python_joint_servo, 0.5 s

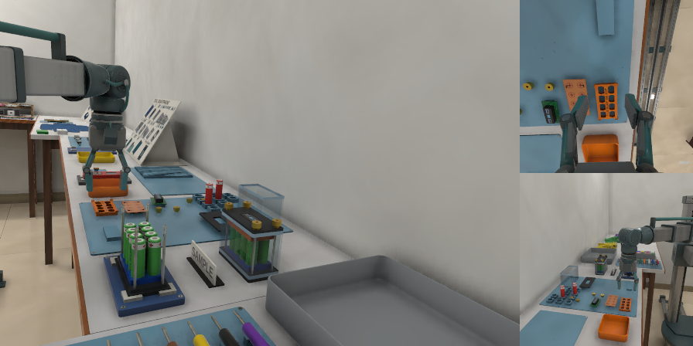R joints 45 92 116 116 0 -93 -44, 538 -487 875, -1 0 -100, 2 100 0, 57. Torso joints 586. Base. Camera -307 -379 1086, 84 -50 -19, -50 -86 9
arm.servo_j([0.782, 1.609, 0.116, 0.116, -0.008, -1.616, -0.766])
arm.gripper.move(0.057)
torso.move(0.586)
base.move(0.000, 0.000, 0.000)

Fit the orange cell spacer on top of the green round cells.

arm.servo_j([0.748, 1.564, 0.128, 0.128, -0.004, -1.567, -0.733])
